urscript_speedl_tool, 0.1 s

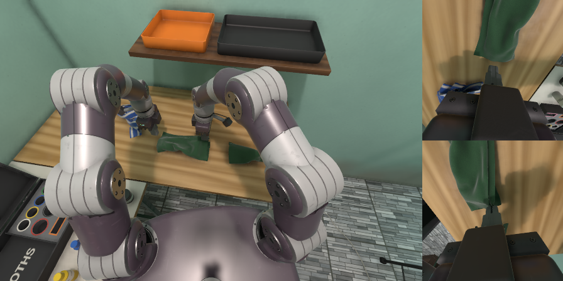R -25 626 438, -1 100 0, 17 0 99, 2. L -239 628 463, 1 100 -1, -17 -1 -99, 0. Base. Head -6 56. Camera 1460, 0 83 56, 100 0 0

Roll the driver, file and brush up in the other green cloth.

speedl(in_tool([0.000, 0.000, 0.000, 0.00, 0.00, 0.00]), a=5) # right
rq_move(255) # right
speedl(in_tool([0.025, -0.054, 0.050, -0.01, 0.01, 0.34]), a=5) # left
rq_move(233) # left
set_base([0.000, 0.000, 0.00])
set_head([0.00, 0.00])
